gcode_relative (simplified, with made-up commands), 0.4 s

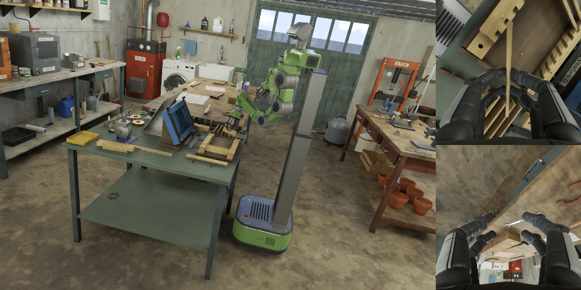R 240 -621 254, 27 -33 -91, 77 64 0, 48, tips 18 -32 147, 18 32 146, -18 32 146, -18 -32 146. L 396 -3 92, 16 34 -93, 74 58 34, 0, tips 18 8 145, 18 -8 146, -18 -9 145, -18 8 146. Base. Camera 148 2055 833, 14 -91 -39, -97 -21 14

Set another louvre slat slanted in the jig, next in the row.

T1 G91 G1 X0.0 Y0.0 Z0.0 A0.0 B0.0 C0.0 S48.6
T2 G91 G1 X13.2 Y79.9 Z1.9 A7.4 B-11.8 C23.0 S0.0
